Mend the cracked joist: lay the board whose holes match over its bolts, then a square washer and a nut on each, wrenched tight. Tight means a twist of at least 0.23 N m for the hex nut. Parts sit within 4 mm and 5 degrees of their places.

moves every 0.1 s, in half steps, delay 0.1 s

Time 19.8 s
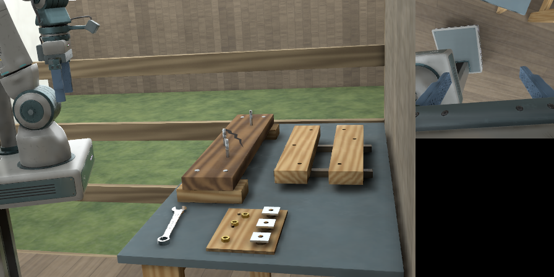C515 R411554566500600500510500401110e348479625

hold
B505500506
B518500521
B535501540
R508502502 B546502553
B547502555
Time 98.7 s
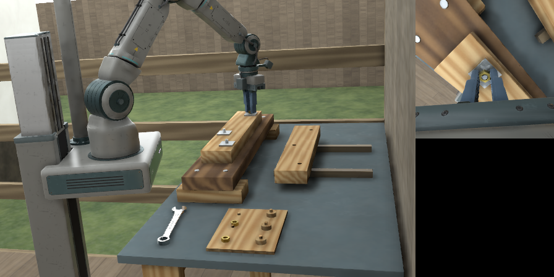C515 R529606716500600500552500415017e468496677

R498500499499612502500
R498500499498614501500
R498500499498614501500
R498500499498614499500e477508535
R498500499500614500500
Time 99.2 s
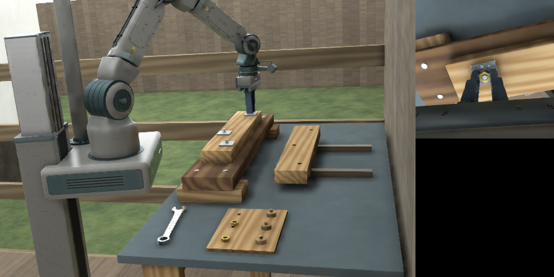C515 R529606715500600500452500412017e464498684

R498500499500614500500
R498500499499614502500
R498500499498614501500
R500500500498610501500
R500500500498576499500
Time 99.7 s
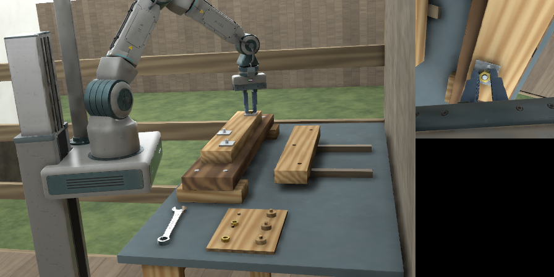C515 R529606715500600500400500497017e458500692

R500500500500532500500
hold
hold
R500500500500500500513
hold
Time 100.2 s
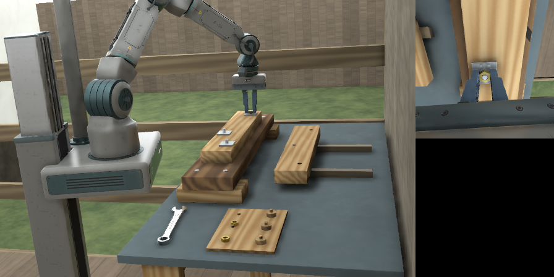C515 R529606715500600500402500521017e457501695

hold
hold
R500500500500482500500
R500500500500440500500
R500500500502404499500e513490477
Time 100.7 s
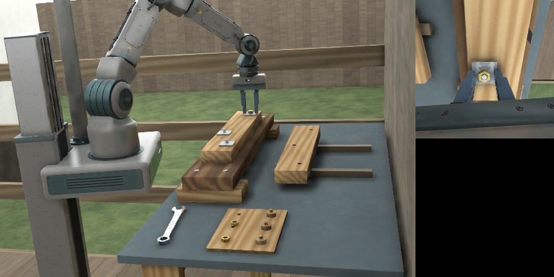C515 R529606716500600500401500511030e457501695

R501498498502388501500
R498498499500386500500
R500500500500386500500
R500500500502386501500
R500498500502386501500
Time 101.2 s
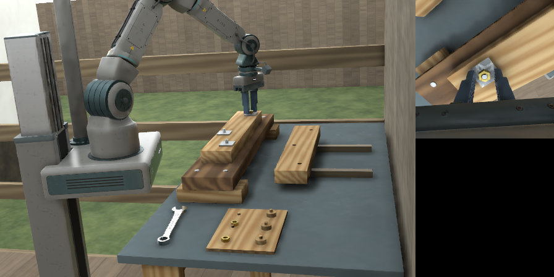C515 R529607716500600500439500421030e461499688

R500500500502386501500
R500500500502386501500
R500500500500386500500
R500498500501386498500
R500498500502386501500
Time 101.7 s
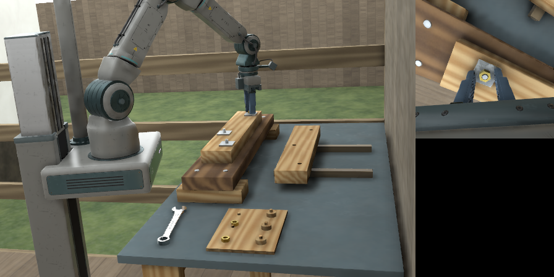C515 R529607716500600500538500408030e467497680

R501500498502388501500e517498478
R501500498500388500500
R498500501500386500500
R498500499502386501500
R501500498502386501500
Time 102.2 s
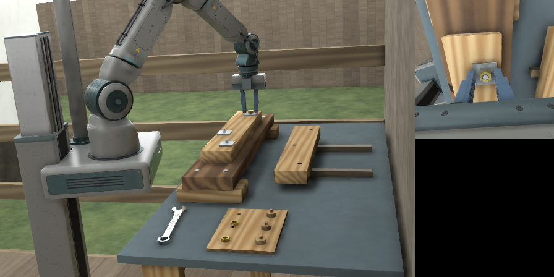C515 R528606716500600500599500486030e471496673

R500500500500386500500
R499500502501386498500
R500500500502404499500
R501498498502446501500
R500498500500484500484
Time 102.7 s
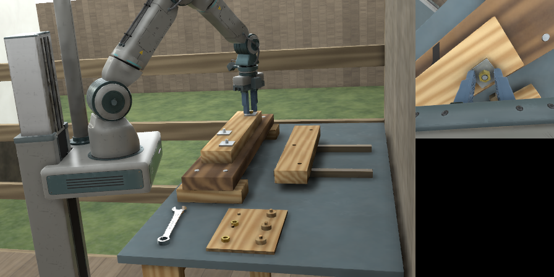C515 R529606715500600500569500573030e477497666

R499500502
hold
hold
R500500500500518500500
R500500500500560500496
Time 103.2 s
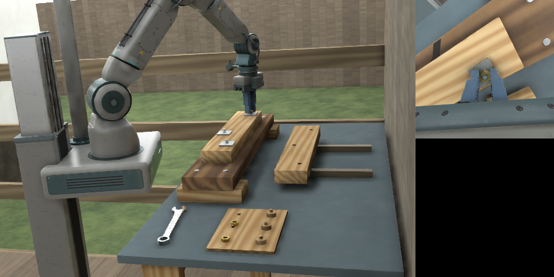C515 R529606716500600500568500573017e477497665

R500500500499596502500
R500500500499612502500
R501500498498614501500
R499500498498614501500e476498533
R499500498498614499500
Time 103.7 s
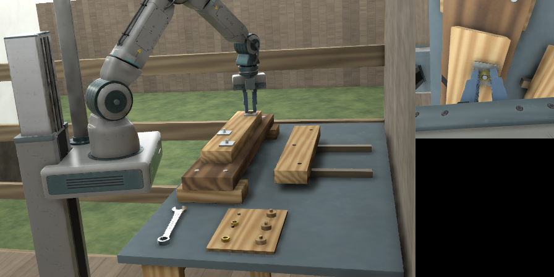C515 R529606716500600500600500492017e473497670

R499500498498614499500
R498500499498614501500
R498500499499614502500
R496500499499614502500
R496500499499614502500
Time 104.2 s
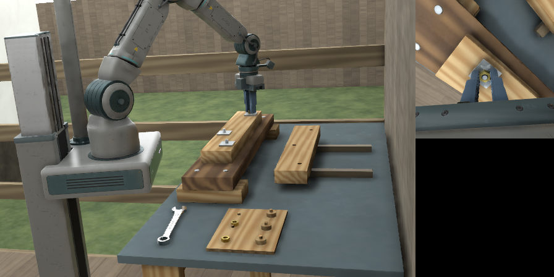C515 R529606716500600500543500410017e468497678

R496500499498614501500
R496500499498612501500
R498500499498612501500
R498500499500614500500e477510535
R498500499500614500500
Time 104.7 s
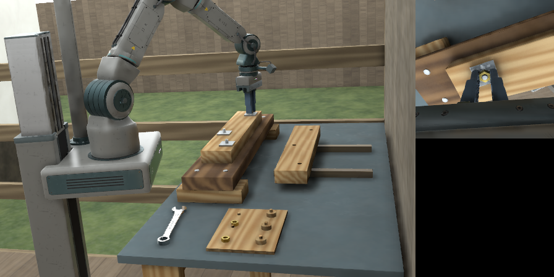C515 R529606715500600500443500418017e463498685

R498502501498614499500
R498502501498614501500
R498502501499614502500
R499500502500596500500
R499500502500552500500
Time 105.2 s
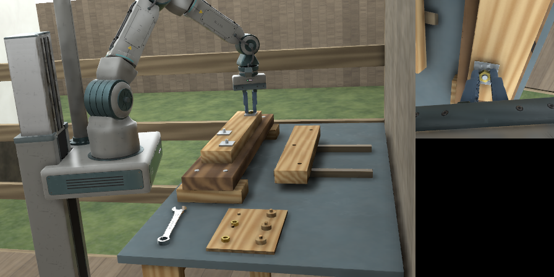C515 R529606715500600500400500507017e457501694

R499500502500516500500
hold
hold
R499500502500498500513
hold
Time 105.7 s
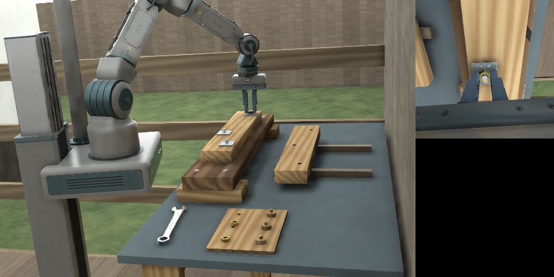C515 R529606715500600500402500522017e456502696

hold
hold
R501500498500482500500
R501500498500440500500
R501500498500404500500
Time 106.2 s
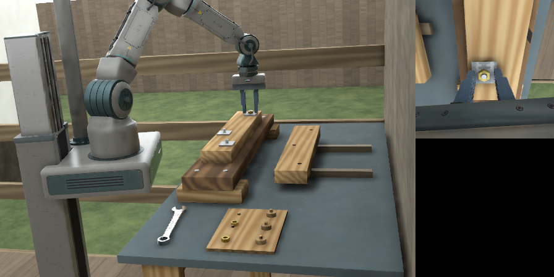C515 R528606716500600500401500511030e456501695

R501500498502390501500
R500500500502386501500
R500500500502386501500
R500498500500386500500
R500498500500386500500e515492477
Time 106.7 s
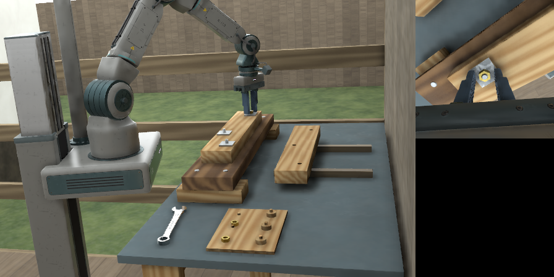C515 R529607716500600500438500421030e462498687

R500500500502386501500
R500500500502386501500
R500500500502386501500
R500498500502388501500
R500500500501388498500
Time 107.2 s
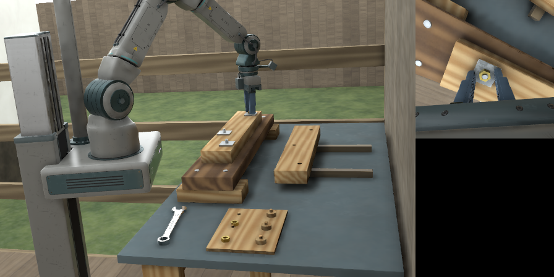C515 R529606716500600500538500407030e467497680

R500500500501386498500
R498500499500386500500
R500498500502386501500
R500500500502386501500e515502477
R500500500500386500500
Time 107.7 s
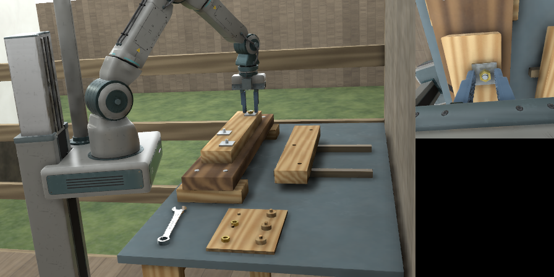C515 R529606716500600500599500486030e472496672

R498500501500386500500
R500500500500386500500
R501500498500404500500
R500500500502448501500
R500498500502484501483
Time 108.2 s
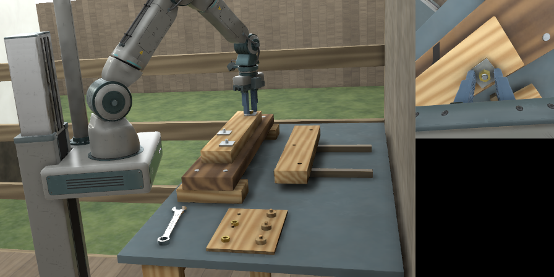C515 R529607716500600499569500572030e477497666

hold
hold
hold
R500500500500518500500
R500500500500560500500
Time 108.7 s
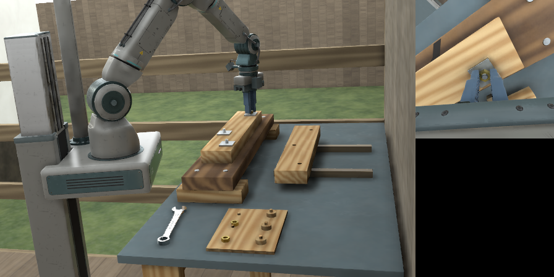C515 R529606716500600500568500573016e477497665

R500500500498596499500
R500500500498612499500
R498500499498614499500
R498500499500612500500
R498500499499612502500
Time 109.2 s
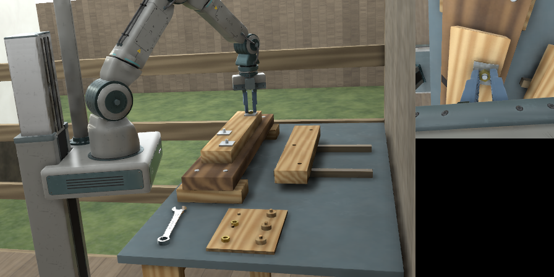C515 R529606716500600500600500492017e473497671

R498500499499614502500
R498500499498614501500e478502533
R498500499498614501500
R498500499498612501500
R498500499500612500500
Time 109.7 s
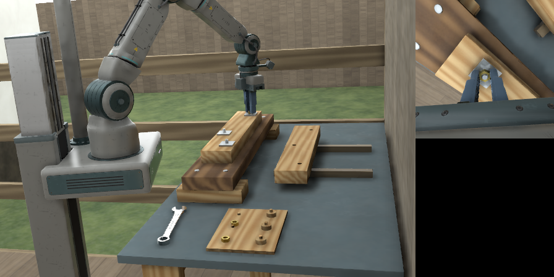C515 R529606716500600500543500410017e468497678

R498500499500614500500
R498500499500614500500
R498500499498614501500
R498500499498612501500
R498500499500612500500e477510535
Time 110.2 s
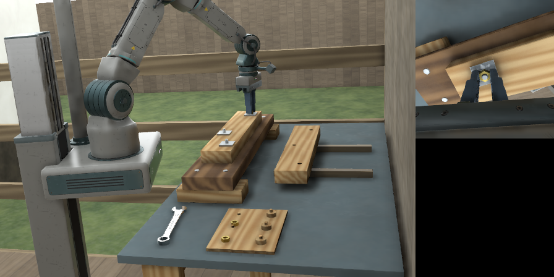C515 R529606715500600500444500417017e463498685

R498500499500614500500
R498500499498614499500
R498500499498612501500
R500500500500596500500
R500500500500554500500
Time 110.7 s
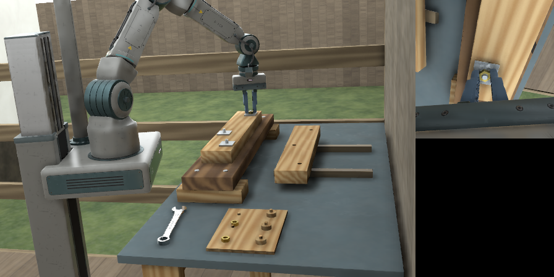C515 R529606715500600500400500505017e457501694

hold
R500500500500500500500
hold
R500500500500498500500
hold
hold
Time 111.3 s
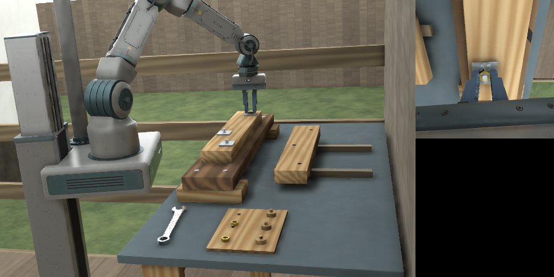C515 R529606715500600500402500518017e456502695

R500500500500500500512
hold
hold
hold
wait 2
R500486500
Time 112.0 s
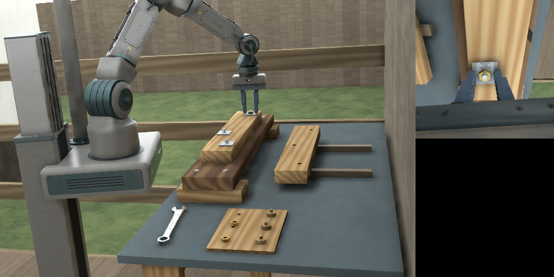C515 R529606716500600500402500518029e456502695

R499472496
R497468482
R495474465500498500500
R490484439500496500500
R487492413500494500500
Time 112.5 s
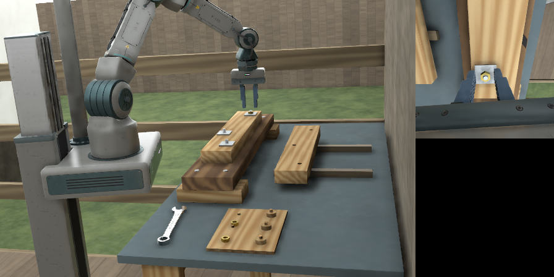C515 R528600711500600500401500517029e454498692

R485498392500494500500
R484498381500494500500
R481498376500494500500
R481498376500494500500
R481498376500494500500
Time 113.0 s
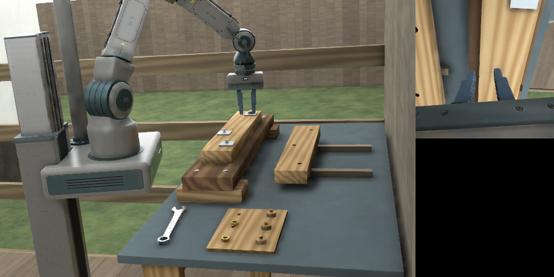C515 R524600681500600501401500512029e453489677

R481498378500492500500
R481498376500492500500
R483498377498494501500
R483500377498494501500e507492462
R483500379500494500500e509494463
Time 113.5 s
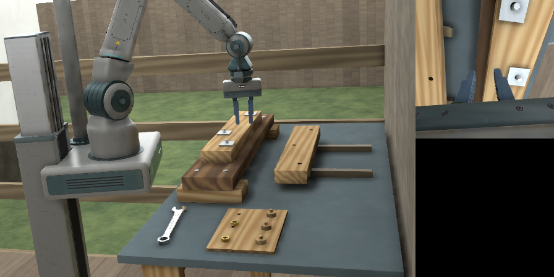C515 R519599648500600500400500505029e453484662

R481500376500494500500
R481500376500494500500
R483508377500492500500
R483514379498492499500
R483524379498494501500
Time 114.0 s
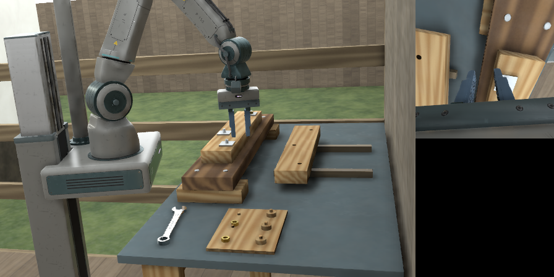C515 R514601615500600501400500499029e458483651

R482530380500494500500
R484536381500494500500
R484538383498494499500
R483542385498494499500
R482546387500494500500
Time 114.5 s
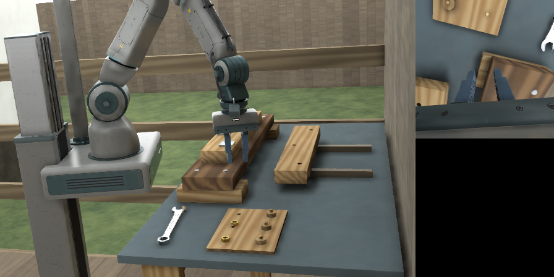C515 R510609583500600500400500493029e471489637

R484552387500494500500
R485554392498494499500
R486552404498494499500
R487544421501496498500
R491532443
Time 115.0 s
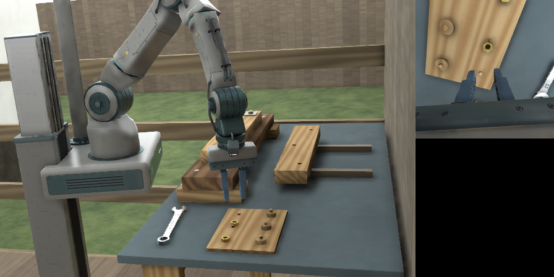C515 R506623555500600500401500488029e483502616

R496520463498498499500e512524474
R499510483498498499500e509512492
hold
hold
hold
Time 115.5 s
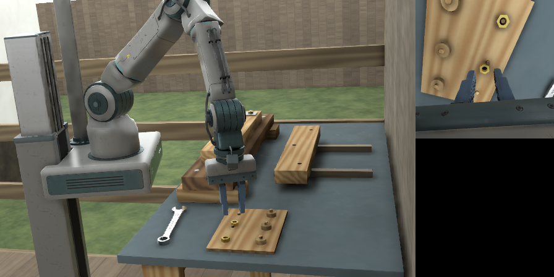C515 R504627548500600500401500486029e485507608

hold
hold
R500500500500512500500
R502502501500524500500
R502506501500542500500
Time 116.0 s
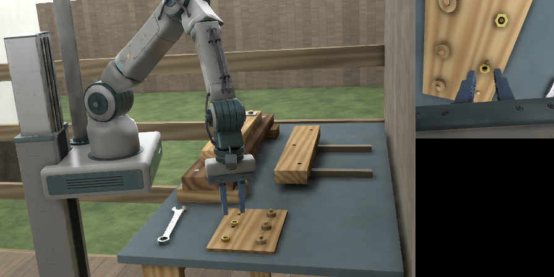C515 R505627548500600500400500492029e486507609

R500510500500558500500
R501512502499574502500
R501512502499584502500
R502512501500582500500
R500510500500572500500
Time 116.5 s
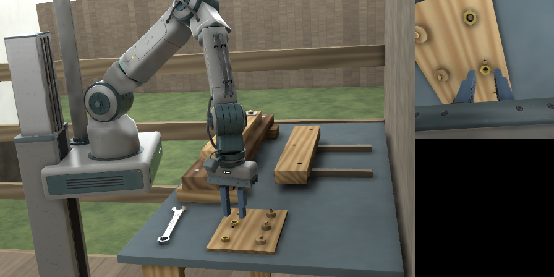C515 R505630549500600500414500551029e491511612

R500510500500556500500
R501514502500538500500
R500518500500520500500
R498522499500508500500
R500514500
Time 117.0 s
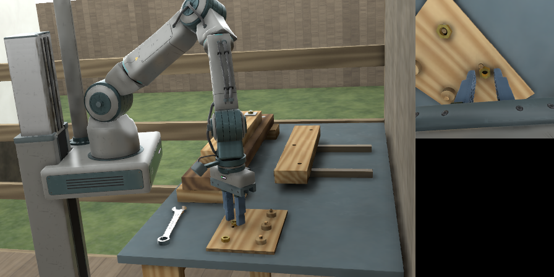C515 R505634549500600500440500580029e495516614

R500504500500500500471
R500500500
hold
hold
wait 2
R500486500
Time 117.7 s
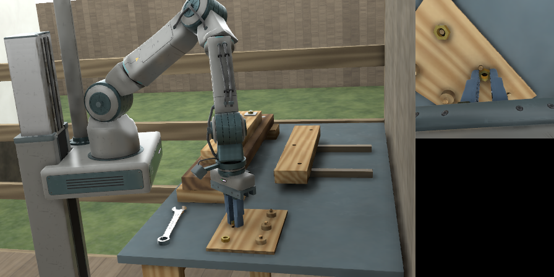C515 R505635549500600500440500580016e496517613

R499468502500498500500
R500452508500488500500e487472525
R498446520500474500500
R500452537500454500500
R497460553500436500500
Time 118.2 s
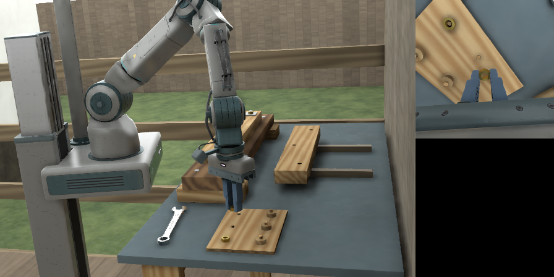C515 R505625552500600500430500571016e493511617

R498464566500420500500
R498462572500410500500
R497462576502406501500
R496462574502406501500
R497464574500406500500
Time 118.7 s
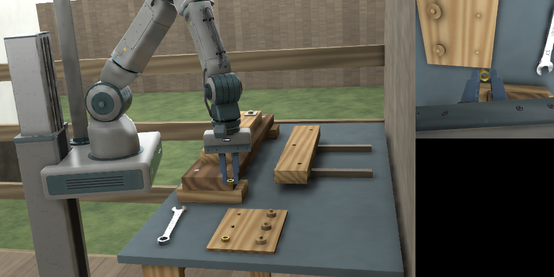C515 R504615570500600500400500501016e479496626

R497466574500406500500
R497470576500406500500
R497472574500406500500
R497472574502406501500
R497474576502406501500
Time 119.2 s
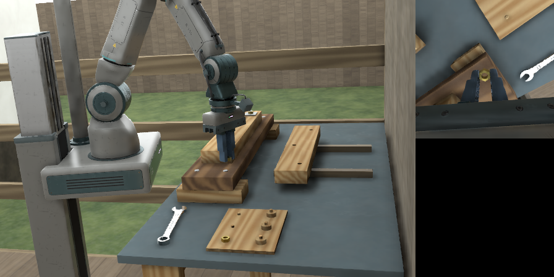C515 R503606590500600500435500424016e462485633

R496476574500408500500
R496476574500408500500
R497480576502406501500
R497484574502406501500
R497488574500406500500
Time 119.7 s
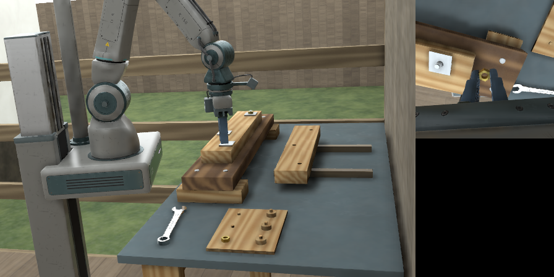C515 R503600610500600500516500401016e448479636

R497490574500406500500
R497496574502408501500
R497498574502408501500
R496500574502406501500
R496500574501406498500
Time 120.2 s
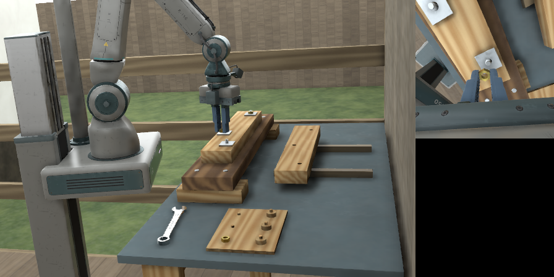C515 R502599630500600500586500448016e441478639

R497502574501406498500
R497504574502406501500
R497506574502406501500
R497508574502408501500
R495508567500416500500
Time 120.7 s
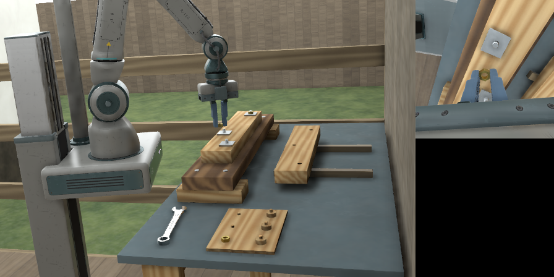C515 R501600649500600500595500532016e440478642

R498506558500428500500
R499504541502448501500
R499502525502466501500
R499500512502484499500
hold
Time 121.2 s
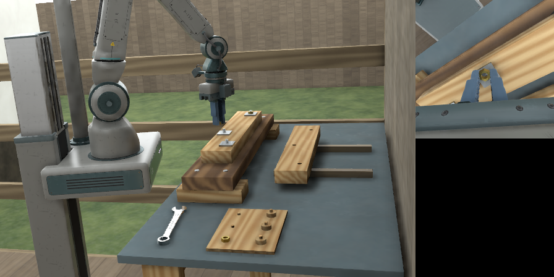C515 R500601661500600500566500575016e443478645

R500500500500500500500
hold
hold
hold
hold
R503500497
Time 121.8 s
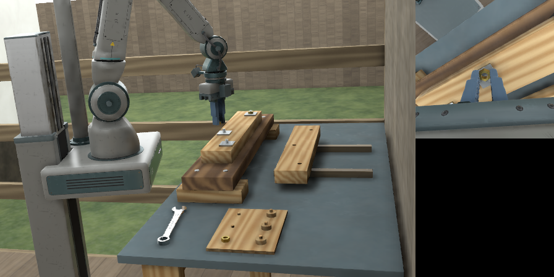C515 R500601662500600500566500575016e443478645

R505502495
R508504494
R509504492
R509504492
R509504492
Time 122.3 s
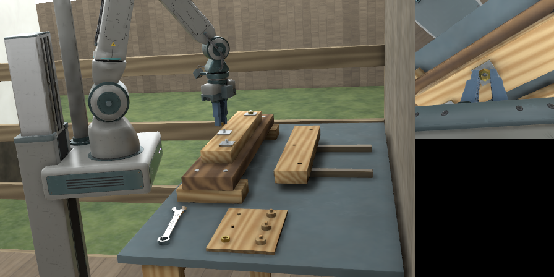C515 R502602660500600500566500575016e444479645

R508504494
R508504494
R508504494
R505506495e508502509
R502510499
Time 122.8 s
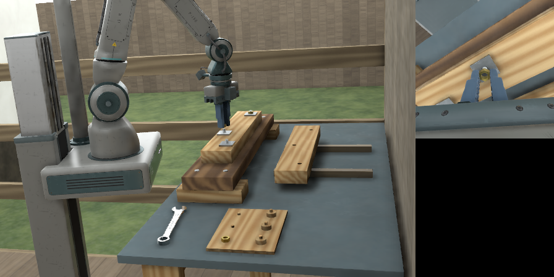C515 R504603658500600500566500575016e447479644

R499512502
R498512499
R498510499
R500510500
R500508500
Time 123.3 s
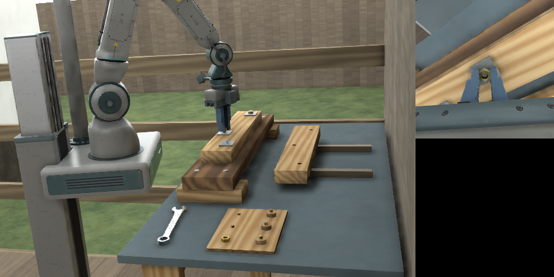C515 R504606658500600500566500575016e449480646

hold
hold
R500504500500546500506
R498502499500594500500
R498502499500614500500
R498502499499614502500
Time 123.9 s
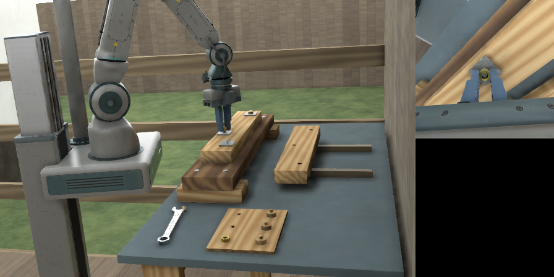C515 R504606658500600500587500550016e449480647

R498502499499614502500
R498502501498616501500
R498502501498616499500
R498502501500614500500
R498502501500614500500
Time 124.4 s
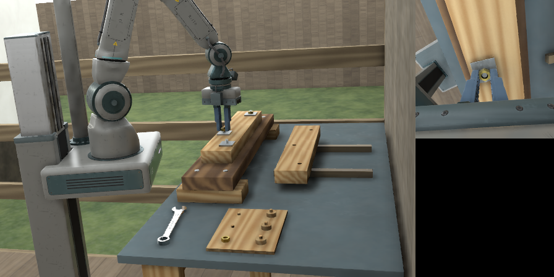C515 R504606658500600500587500450017e448480649

R498502501499614502500
R498502501499616502500
R497502503500616500500
R499502504500614500500
R499502504499614502500e498502520
